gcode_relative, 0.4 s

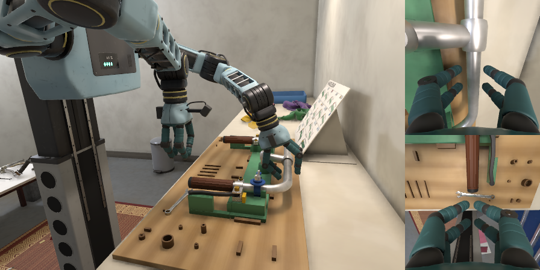R 310 -63 148, 0 -1 -100, -1 -100 1, 6, tips 19 -12 129, 19 10 128, -19 10 128, -19 -11 128. L 580 64 66, 37 -1 -93, 93 -1 37, 36, tips 18 26 131, 19 -26 131, -19 -26 131, -19 26 131. Base. Camera 564 -635 364, -30 92 -26, 95 30 -6

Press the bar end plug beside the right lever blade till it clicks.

T1 G91 G1 X14.6 Y-27.8 Z11.2 A0.1 B0.1 C-5.0 S61.5
T1 M100 (thumb) 0.0 -33.7 4.6
T1 M100 (index) 0.0 37.9 6.3
T1 M100 (middle) 0.0 39.1 6.2
T1 M100 (ring) 0.0 -38.2 6.2
T2 G91 G1 X-12.1 Y2.4 Z33.4 A0.1 B0.1 C0.5 S45.0
T2 M100 (thumb) 0.0 2.0 0.0
T2 M100 (index) 0.0 -1.0 0.0
T2 M100 (middle) 0.0 -1.0 0.0
T2 M100 (ring) 0.0 2.0 0.0
